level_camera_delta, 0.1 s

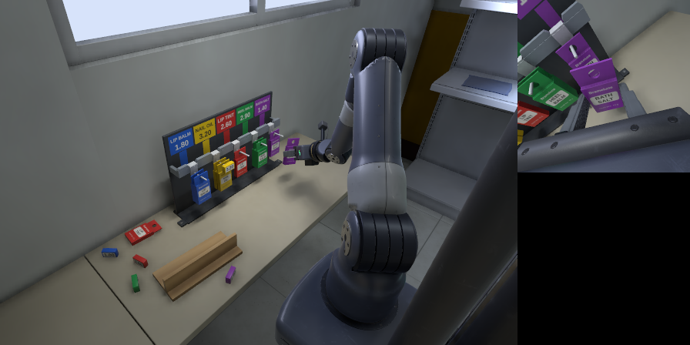R 135 605 940, -51 51 69, 85 20 48, 49. Base. Camera 737, 1 59 80, 100 -2 0

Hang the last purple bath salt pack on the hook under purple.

R492494511517474490497 B500500500
